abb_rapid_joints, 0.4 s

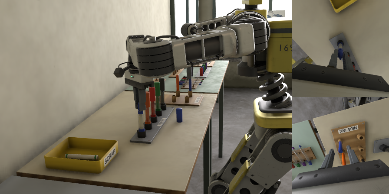R joints 100 90 -107 132 -94 85 -136, 295 -340 115, 0 0 -100, 3 100 0, 40. L joints 83 46 -87 115 -95 90 116, 393 163 120, 0 0 -100, 74 -67 0, 17. Torso joints 380. Base. Camera 73 1201 464, 27 -92 -28, -96 -26 -5
T_ROB_R: MoveAbsJ [99.6,89.7,-106.6,132.0,-94.4,84.7,-136.0], vmax, fine, tool0;
T_ROB_R: g_MoveTo 39.8;
T_ROB_L: MoveAbsJ [83.2,46.2,-86.9,114.5,-94.8,90.3,116.1], vmax, fine, tool0;
T_ROB_L: g_MoveTo 16.8;
Set_torso [380.0];
Set_base [0.0,0.0,0.0];

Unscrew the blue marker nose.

T_ROB_R: MoveAbsJ [99.5,89.7,-106.6,132.0,-94.4,84.7,-136.0], vmax, fine, tool0;
T_ROB_L: MoveAbsJ [82.7,46.3,-86.3,114.3,-95.0,90.5,127.2], vmax, fine, tool0;
T_ROB_L: g_MoveTo 0.0;
